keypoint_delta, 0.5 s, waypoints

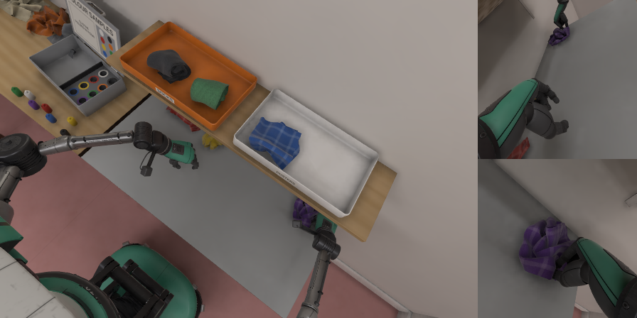R 393 963 157, 0 100 -1, 54 1 84, 0, tips 15 39 125, 17 53 126, 7 45 63, -10 41 57, -22 41 51. L -92 873 340, 3 100 0, -100 3 1, 25, tips 15 -19 124, 15 -74 125, 7 -44 75, -10 -40 66, -22 -39 59. Base. Camera 978, 10 91 40, 99 -11 0

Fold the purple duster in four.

R487481488504500505507498514t504531485i506469483m500500500r500502499l500500500 L501500500495501501504501501t500500500i500500500m500500500r500500500l500500500 B500500500
